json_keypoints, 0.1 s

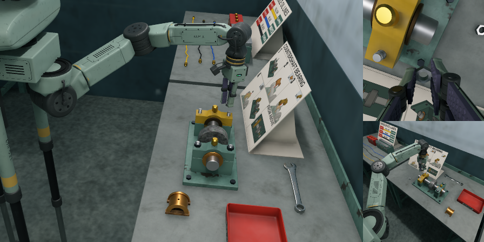R 799 166 990, 0 0 -100, -40 92 0, 18. Base. Camera 683 -1016 1651, -3 84 -55, 99 8 6
{"arm": {"points": [798.8, 166.9, 1109.9, 806.3, 148.8, 989.9, 790.9, 184.1, 989.8]}, "base": [0.0, 0.0, 0.000]}

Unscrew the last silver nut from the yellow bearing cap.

{"arm": {"points": [798.7, 184.1, 1092.9, 797.9, 169.6, 972.8, 800.3, 199.2, 972.9]}, "base": [-0.1, -0.2, 0.000]}
